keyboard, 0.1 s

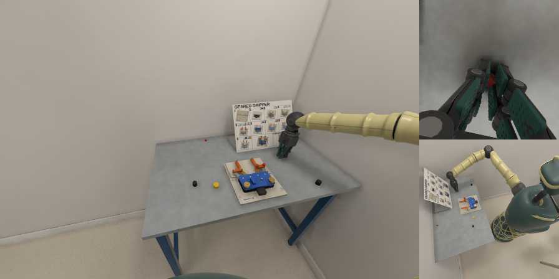R 440 554 646, 0 100 0, 22 0 -98, 10. Base. Camera 576, 0 57 82, 100 0 0

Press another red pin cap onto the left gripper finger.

> a4 r7 s2 x10
